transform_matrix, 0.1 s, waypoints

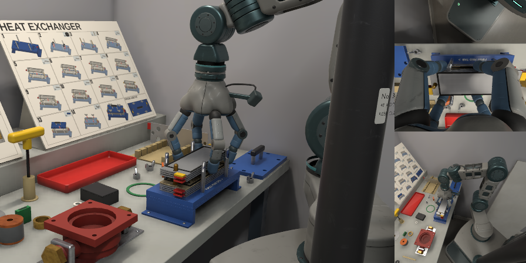R 402 65 84, 0 0 -100, 20 98 0, 81, tips 0 -50 157, 50 0 157, 0 51 157, -51 0 157. Base. Camera -356 491 369, 85 -45 -26, -46 -89 5
matrix: -0.980 0.201 0.000 0.402 0.201 0.980 0.004 0.065 0.000 0.004 -1.000 0.084; gripper: 0.081; thumb: 0.000 -0.050 0.157; index: 0.050 0.000 0.157; middle: 0.000 0.051 0.157; ring: -0.051 0.000 0.157
base: 0.000 0.000 0.000

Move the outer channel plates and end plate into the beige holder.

matrix: -0.980 0.199 -0.003 0.403 0.199 0.980 0.001 0.064 0.003 0.000 -1.000 0.119; gripper: 0.066; thumb: 0.000 -0.040 0.156; index: 0.035 0.000 0.154; middle: 0.000 0.034 0.154; ring: -0.034 0.000 0.154
base: 0.000 0.000 0.001
